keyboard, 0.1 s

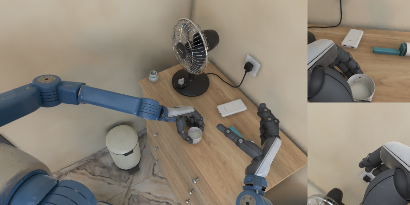R 283 651 408, -39 -3 92, 92 -12 38, 136, tips 21 -15 175, 30 148 177, 6 149 178, -18 150 173, -40 147 146. L 160 911 493, 45 80 -40, -66 0 -75, 56, tips 22 -27 177, 29 -104 178, 7 -105 177, -17 -99 172, -39 -101 155. Camera 950, -3 80 60, 100 3 0

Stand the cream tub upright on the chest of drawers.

L> x15 thumb 0 3 1 index 0 -3 0 middle 0 -1 1
